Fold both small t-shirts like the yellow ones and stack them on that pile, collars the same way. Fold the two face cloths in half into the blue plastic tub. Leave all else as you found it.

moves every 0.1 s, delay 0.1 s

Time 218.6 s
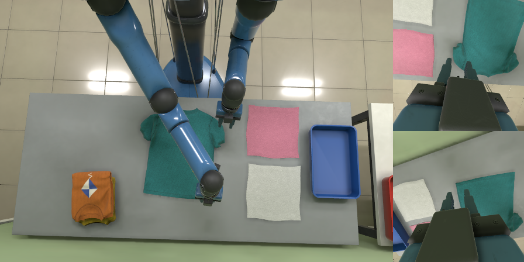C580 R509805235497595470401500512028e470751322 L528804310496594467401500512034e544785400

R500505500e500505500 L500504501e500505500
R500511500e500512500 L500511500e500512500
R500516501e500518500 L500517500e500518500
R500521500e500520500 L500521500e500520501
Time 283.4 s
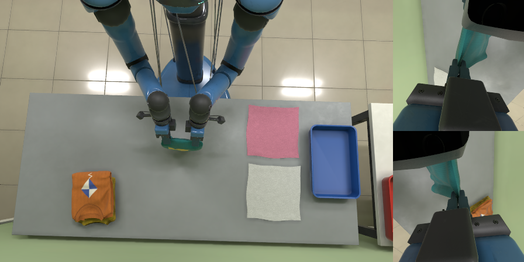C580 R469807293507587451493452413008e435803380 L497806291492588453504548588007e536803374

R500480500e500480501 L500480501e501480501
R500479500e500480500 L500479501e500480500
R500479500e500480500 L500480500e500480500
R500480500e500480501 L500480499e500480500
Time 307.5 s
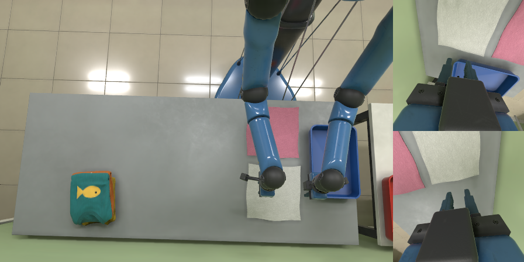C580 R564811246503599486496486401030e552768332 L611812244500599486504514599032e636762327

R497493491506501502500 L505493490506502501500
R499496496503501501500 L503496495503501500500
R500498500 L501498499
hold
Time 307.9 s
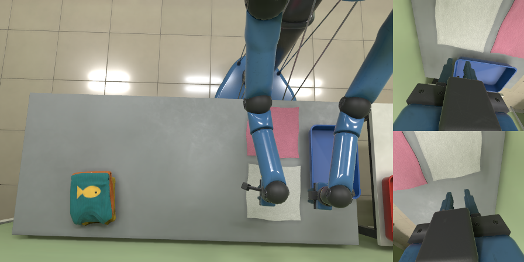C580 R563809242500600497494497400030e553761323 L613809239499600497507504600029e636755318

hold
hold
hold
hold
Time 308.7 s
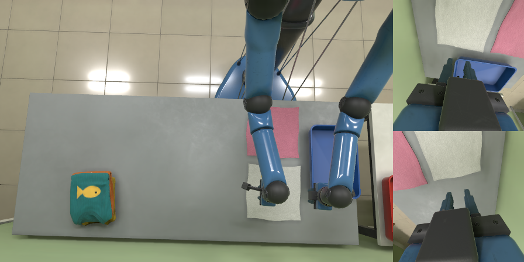C580 R563809242500600496494496400030e553761323 L613809239500600496507504600029e636755318

R500515500e500515500 L500514500e500515499
R500520500e500520500 L500520500e500519499
R500524500e500521500 L500524500e500520500
R500523500e500520500 L500523500e500519500
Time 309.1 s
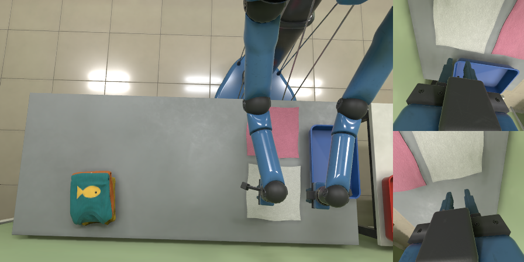C580 R563815242500600496494496400030e553767323 L613815239500600496507504600029e636761318

R500520501e500520500 L500520500e500519499
R500519501e500520500 L500519500e500519499
R500519501e500520500 L500519500e500519500
R500520500e500520500 L500519500e500519500
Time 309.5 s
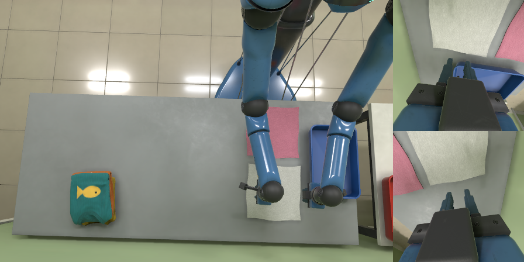C580 R563825242500600496494496400030e553776323 L613825239500600496507504600029e636770318

R500519500e500519499 L500518500e500520500
R500518500e500520500 L500519500e500520500
R500518500e500520500 L500519501e500520500
R500520500e500520500 L500520501e500520500
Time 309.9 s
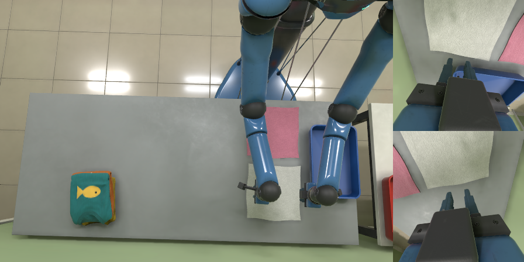C580 R563834242500600496494496400030e553785323 L613834239500600496507504600029e636778318

R500519501e500520500 L500519500e500519499
R500518500e500520500 L500518500e500519499
R500519500e500520500 L500519500e500519500
R500520500e500520500 L500520501e500520500
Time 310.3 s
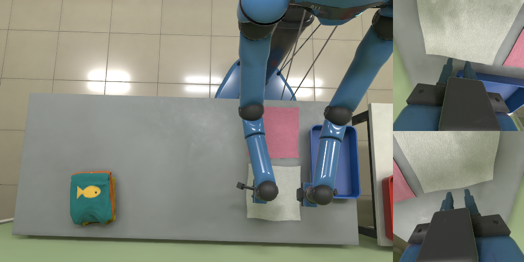C580 R563843242500600496494496400030e553794323 L613843239500600496507504600029e636787318

R500517501e500520500 L500516501e500520500
R500510500e500517499 L500510500e500517499
R500504500 L500504500
hold
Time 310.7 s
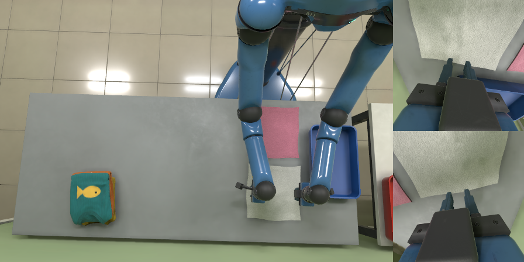C580 R563850242500600496494496400030e553802323 L613850239500600496507504600029e636796318

hold
hold
hold
R500505501 L500505500501500500500
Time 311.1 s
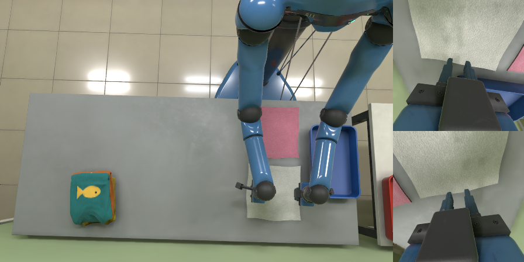C580 R563850242500600496494496400030e553803323 L613850239500600496507504600029e636796318

R500509501501500500500 L500510500
R501513501 L499513501501500500500
R501515501501500500500 L499515501501500500500
R501517502502500500500 L499516501501500500500
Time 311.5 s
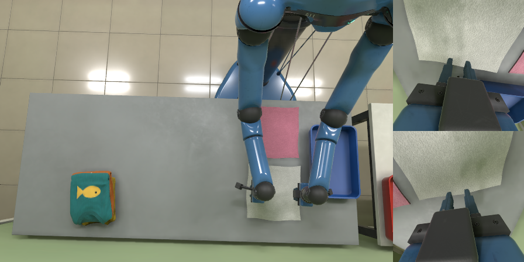C580 R564853243500600497493497400030e553803323 L613854239500600498507502600029e636796318

R500516501 L500516501502500500500
R500514501501500500500 L499514501
R500510501 L499510500
R501505501 L500506500
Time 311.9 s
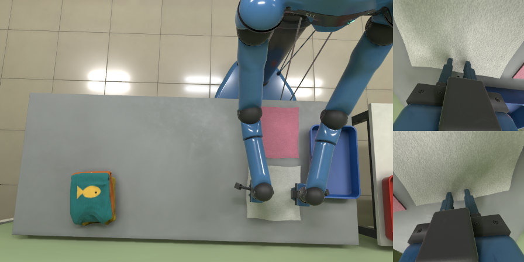C580 R564861243500600500494500400030e553802323 L613861240500600500507500600029e635794316

L500501500500500500500
hold
L500500501
hold
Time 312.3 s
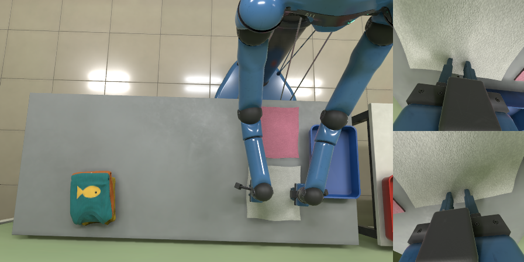C580 R564862243500600500494500400030e553802323 L613862240500600500507500600029e635794316

R500501500
R500503500 L500501500
R500503500
R500503500
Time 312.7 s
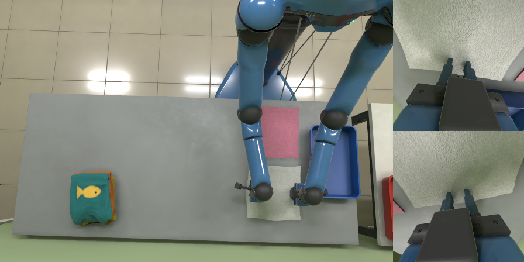C580 R564863243500600500494500400030e553802323 L613862240500600500507500600029e635794316

L500501500
R500503500 L500502500
L500502500
L500502500
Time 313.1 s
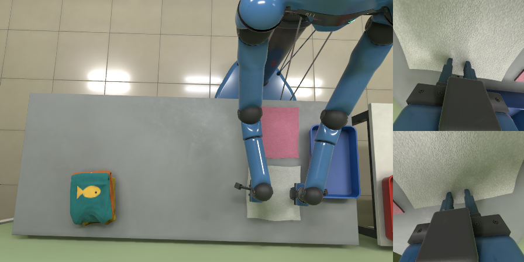C580 R564863243500600500494500400030e553802322 L613863240500600500507500600029e635794316

hold
R500503500500500500494 L500502500500500500494
hold
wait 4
R499503500501500500494 L500502500501500500494
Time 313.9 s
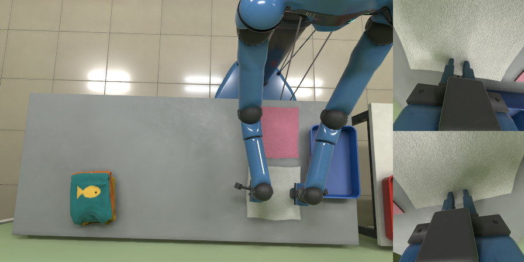C580 R564863243500600499494499400024e553802322 L613863240500600500507500600023e635794316

hold
R500504501500500500494 L500503500500500500493
hold
R499504501501500500495 L501502500500500499496
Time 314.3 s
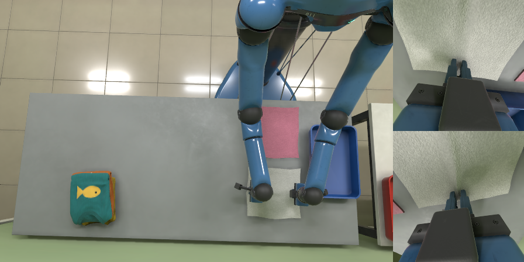C580 R564863243500600500494500400013e553802322 L613863240500600500507500600012e635794316

hold
L501502500501500500495
hold
R499504501500500500500
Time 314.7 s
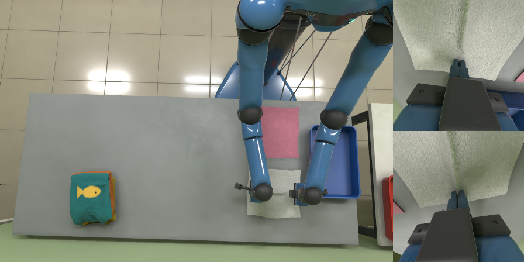C580 R564863243500600500494500400007e553802322 L613863240500600500507500600004e635793316

L501503500
R499505501
L501502500
R499504501
hold
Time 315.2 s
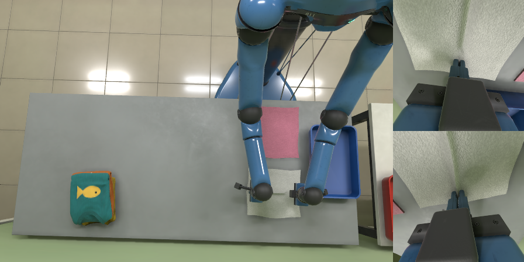C580 R564863243500600499494499400007e553802322 L613863240500600500507500600004e635793316

hold
L501503500
hold
hold
hold
L501502500
hold
hold
R499503501 L501503500
hold
R499504501
L501502500
hold
hold
R499504501 L501503500
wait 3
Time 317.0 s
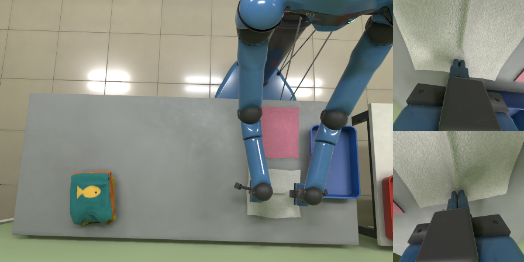C580 R564863243500600499494500400007e553802322 L613863240500600500507500600004e635793315

hold
hold
hold
hold
hold
L501502500
hold
L501503500
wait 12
L501502500
hold
L501503500
hold
hold
hold
hold
hold
hold
hold
hold
hold
hold
hold
L501501500
R499502501 L501500500
R499499501 L501498499499500499500
R499497501500500501495 L501495500
R499494501 L501492500499500500500
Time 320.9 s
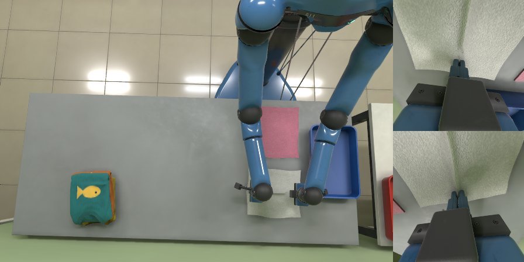C580 R564862243500600500494500400007e553802323 L613862240500600500506500600003e635794316

R499490500499500500500 L500489500498500500500
R499486500497500500500 L500486500497500500500
R500483501496500501500 L501483500496500500500
R500480501495500501500 L501480501495500500500
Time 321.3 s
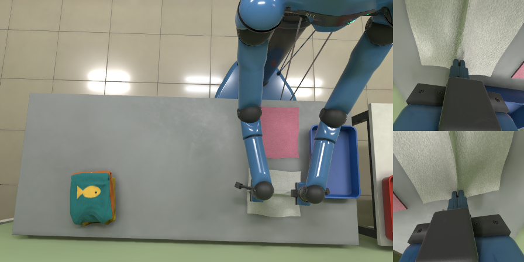C580 R564857243500600497494497400004e553803324 L613857240500600496506504600003e635796318

R499477500494500501500 L500477500494500500500
R499476500493500501500 L500476500493500500500
R500476500493500501500 L500475500493500500500
R500476500493500500500 L501477501493500500500
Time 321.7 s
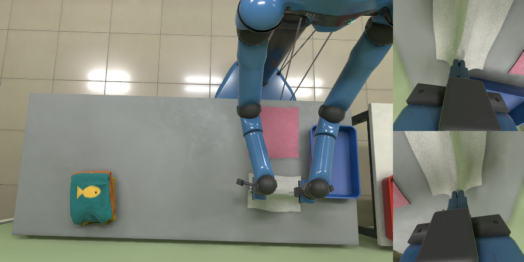C580 R564847243499599487494487401004e553806328 L613846240499599487506513599003e636800323

R500478500493500500500 L501478501493500500500
R500480500493500501500 L501480501493500500500
R500480500493499501500 L501480502493499500500
R500481501494499501500 L501482502494499500500
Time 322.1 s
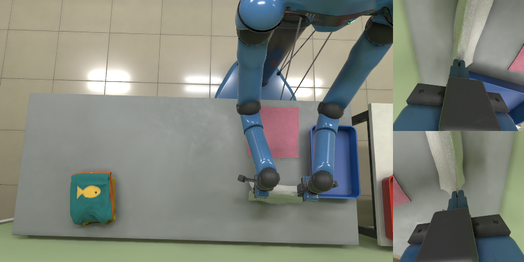C580 R564837243499597477494477403004e553808331 L613837240498597476506524597003e637803327

R500483501494499501500 L502483502494499500500
R500485500494499501500 L502484502494499500500
R500487500495500500500 L502487502495499500500
R499492501497500500500 L501492501
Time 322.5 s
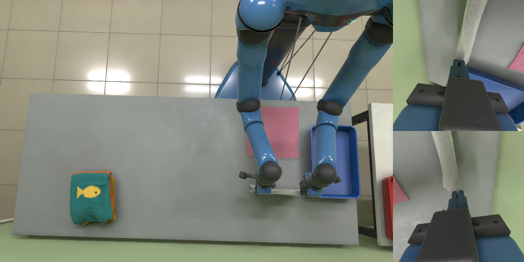C580 R565829244499595468495468406004e553809333 L613829241498594467504533594003e637806330

R499497500 L501497500499500499500
hold
hold
hold
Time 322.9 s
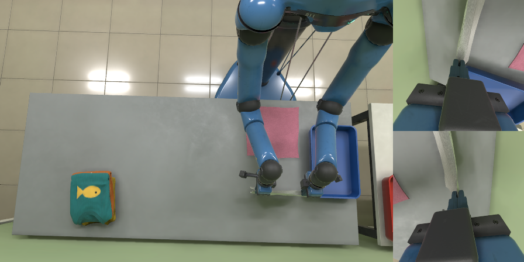C580 R565829244499594467496467406004e553809333 L613828241499594466504534594003e637806330

hold
hold
hold
hold
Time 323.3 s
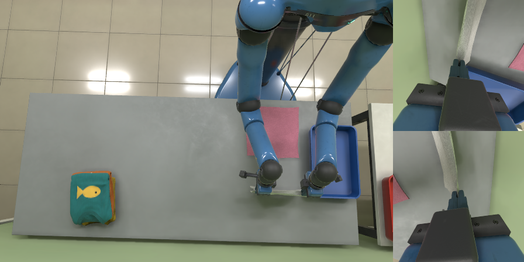C580 R565829244499594467496467406004e553809333 L614828241499594466504534594003e637806330

hold
hold
hold
hold
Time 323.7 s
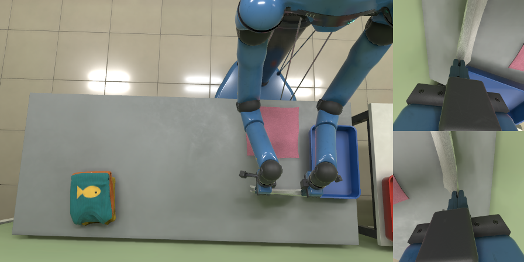C580 R565829244499594467496467406004e553809333 L614828241499594466504534594003e637806330

hold
hold
hold
hold
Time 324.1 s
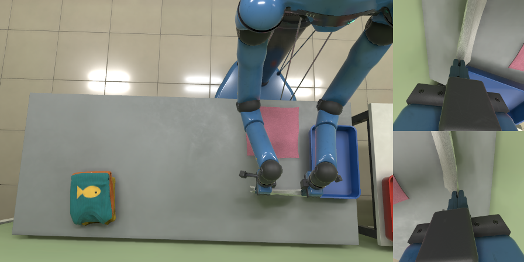C580 R565829244499594467496467406004e553809333 L614828241499594466504534594003e637806330

hold
hold
hold
hold
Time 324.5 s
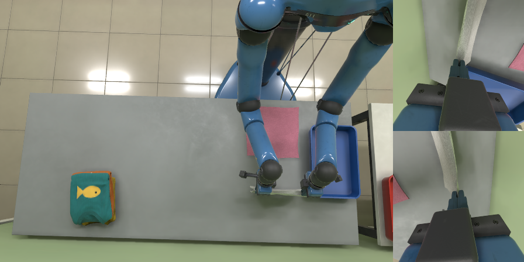C580 R565829244499594467496467406004e553809333 L614828241499594466504534594003e637806330

hold
hold
hold
R499496501498499501500 L500497502499499500500
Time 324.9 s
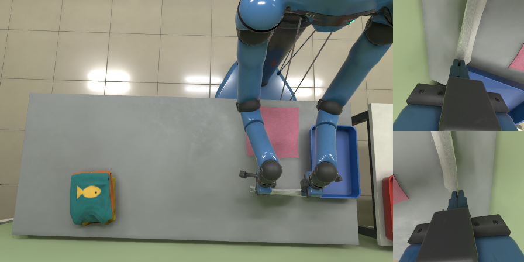C580 R565829244499594467496467406004e553809333 L614828241499594466504534594003e637806330

R500491502496499501500 L501493505497498500500
R501489503495498501500 L502490507496498500500
R501488503495497501500 L502489507496498500500
R502488502495497500500 L502488507496497500500
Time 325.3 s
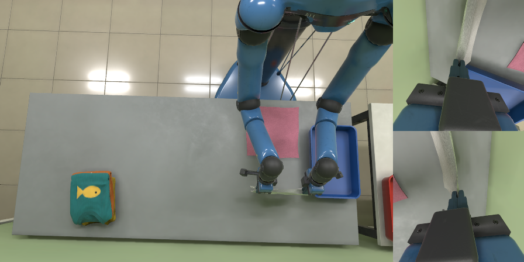C580 R565825245499592462499462408004e553810335 L614825244499592462502538592003e638807333

R503489502496497500500 L503489508496496501500
R504489501496496501500 L504490509495495501500
R505489501495495501500 L504489510495495500500
R505490502495494501500 L505490512496494500500
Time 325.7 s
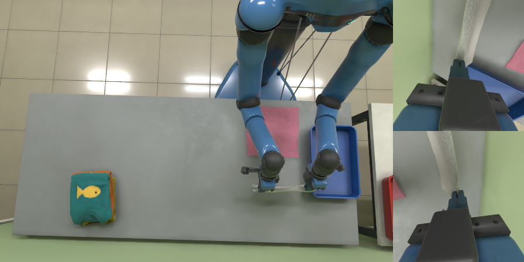C580 R567820245501590456504456410004e553811336 L615820247500590455496545589003e638809336

R506492502496493501500 L506492512496494501500
R508495501497493501500 L506496513497493502500
R510498500497492501500 L507497514497492502500
R513498499497490500500 L510498516497490501500
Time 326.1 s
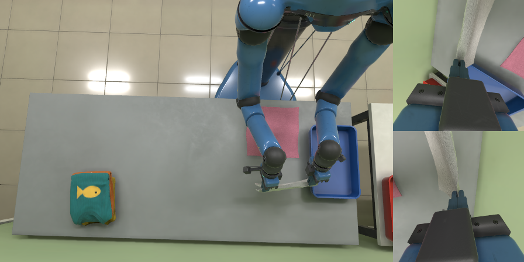C580 R570817246504587451514451414004e554812338 L618817253503587451486549586003e639812341

R517498498498488501500 L513499518497489502500
R521498498498487501500 L515499520497487503500
R525499497497485501500 L518499521497485503500
R529499496497484501500 L519499521497485504500
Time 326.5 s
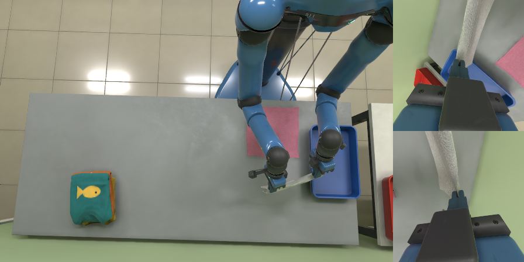C580 R580817245514585450532448421004e555811338 L625816262510585448466552578003e642816351

R532499496497483502500 L519499521497484504500
R534499496497483502500 L520499522497483503500
R535499496497483501500 L520500522496483503500
R537499497497483501500 L519500520496484503500
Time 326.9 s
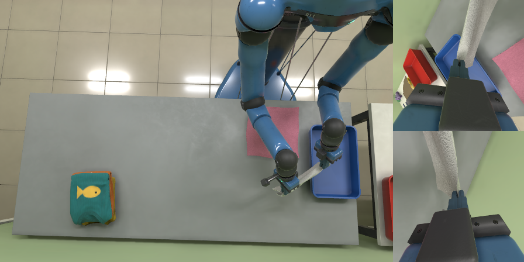C580 R593816243523584451550447432004e558810336 L632816271517583447448553566003e645818358

R538499499497483501500 L519500519497484502500
R540500499497484501500 L520500519497484501500
R541500499497484502500 L520499518496484502500
R543500499496483502500 L520499517495484502500
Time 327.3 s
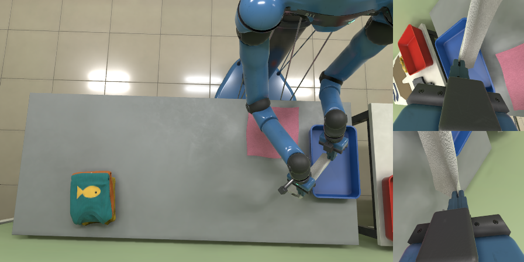C580 R610817242534583455566445449004e563808333 L641816279527580447432555548003e648820366

R545499500495483501500 L521500516496483501500
R547499502496484501500 L521500515496483501500
R547499502496485501500 L522500514496484501500
R546499502496486500500 L523500513497486500500
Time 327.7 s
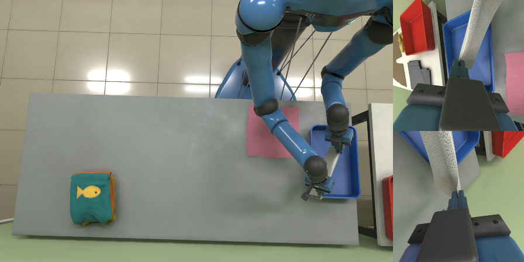C580 R631816242542581460578445470004e570803330 L650816286538578450421555526003e651821372

R544500504496487500500 L524500511498487500500
R542500505496489500500 L524500510499489499500
R540499505496491500500 L525500509499490499500
R540499505496492499500 L527499508499491499500
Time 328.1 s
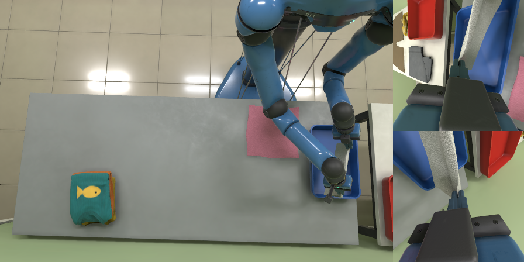C580 R650817244549579464582444488004e578798327 L661816291547576456418556509003e652821376

R540501505496493499500 L528500508500492499500
R539501505497494500500 L528501508501492499500
R538501505497495500500 L528501507501493499500
R536501505497495499500 L527501506502494499500
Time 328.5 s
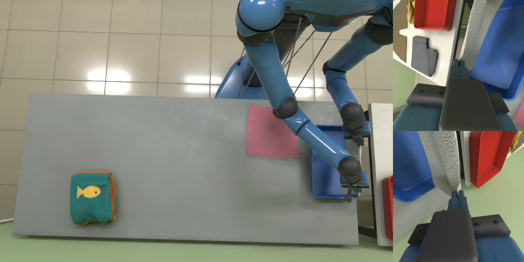C580 R668817246553578465583444499004e587793326 L674816294553576462418557499003e653821378

R532502505497496499500 L525502506502494499500
R527502504498497499500 L522502505502495499500
R523502504498498499500 L519502504
R519502503498499500500 L516502503501498500500
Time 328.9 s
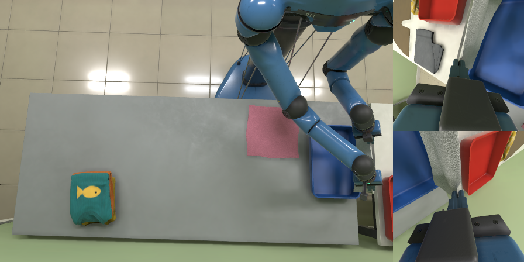C580 R683818248556576466582443506004e595785325 L686818296556577469419558495003e653821379

R515503503 L513503503502498500500
R511505502499500500500 L511505502502499500500
R510506502 L510506502502499500500
R508507502499500500500 L508507502503499499500
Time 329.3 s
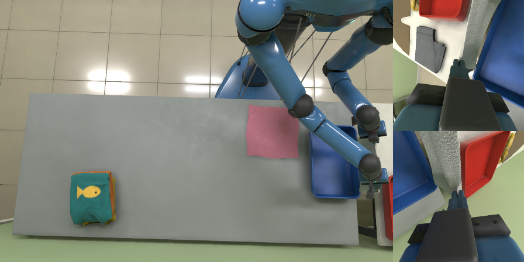C580 R688820249555576465582443507004e598783325 L690820297556578472418558495003e653821378

R507507501 L507507502503499499500
R505507500 L506507501502499500500
R504506500499500500500 L504506501502499500500
L502503501
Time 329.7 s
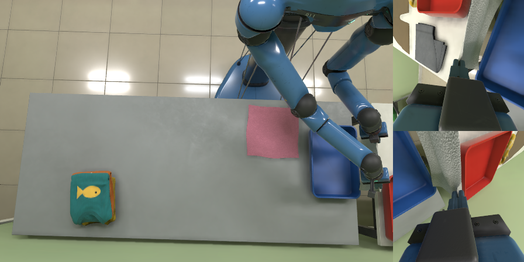C580 R691824249555575464582443507004e600780325 L694823298557578475419558497003e653821379

hold
hold
hold
R500500500
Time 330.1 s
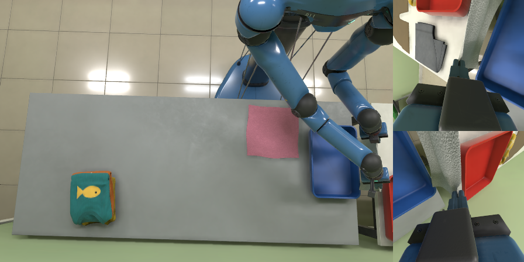C580 R691824249555575464582443507004e601780325 L694823298557578476419558497003e653821378

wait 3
L500500501
R501500500499499499500 L501500501
R504499500499499498500 L504501500500499499500
R507499500499499497500 L507502500501498498500
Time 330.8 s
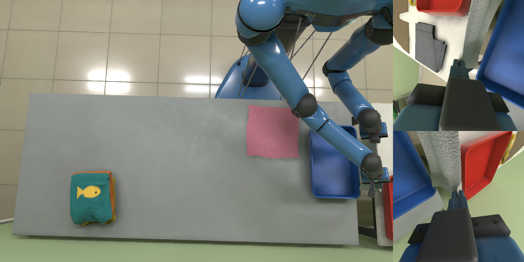C580 R692824249556575464582443507004e601780325 L694823298557578476419558497003e653821379

R509500500499499496500 L508502501501498497500
R508503500499499496500 L507503501501499496500
R505506500499499496500 L505506500502499496500
R503508500 L503509500502499497500
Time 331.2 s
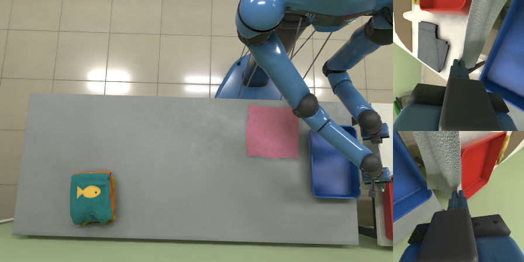C580 R695825249560572464579439509004e601779325 L697825298561576478421562496003e653821379

R501510500500500498500 L501510500502499498500
R501509500500500498500 L500509501501499498500
L500505501
hold
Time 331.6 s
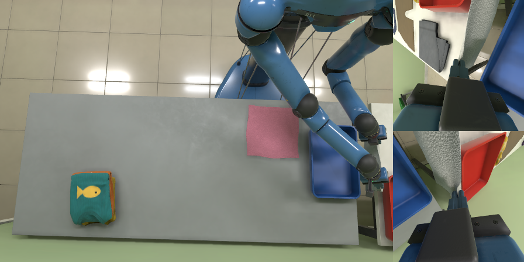C580 R696829249562570464576436509004e601779325 L698829298564574481424565497003e653821380

hold
hold
R500500500
hold
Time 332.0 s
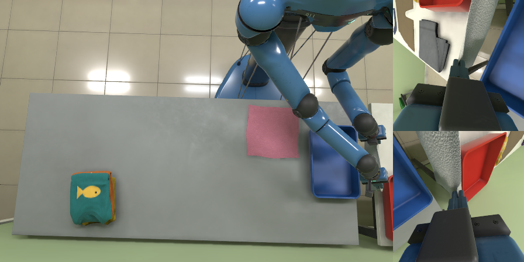C580 R696829249562569464576436509004e601779325 L698829298564574481424565497003e653821380

hold
hold
hold
hold
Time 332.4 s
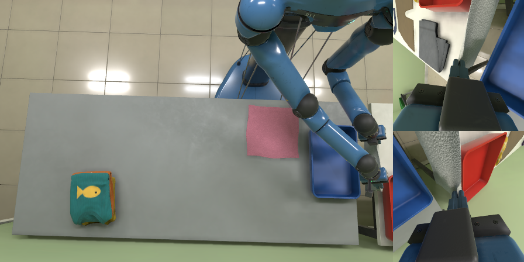C580 R696829249562569464576436509004e601779325 L698829298564574481424565497003e653821380

R496502500500500500500 L496502501501500500500
R492505500501500501500 L491505501501500501500
R489506500 L489506501501500502500
R487506500501499502500 L488507501501500502500
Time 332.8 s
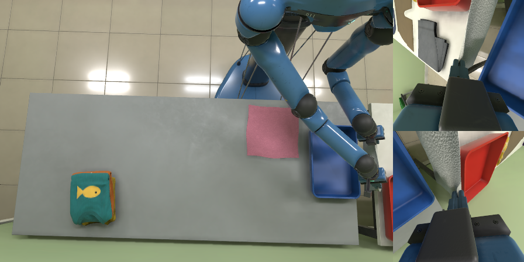C580 R694831249562570465577437508004e599781325 L696831298563575481423564498003e653821381

R486508501502499502500 L486508501500500502500
R485508501502500502500 L485508501500500502500
R484509501502500502500 L484508501500500502500
R483507500502500502500 L483507501500500503500
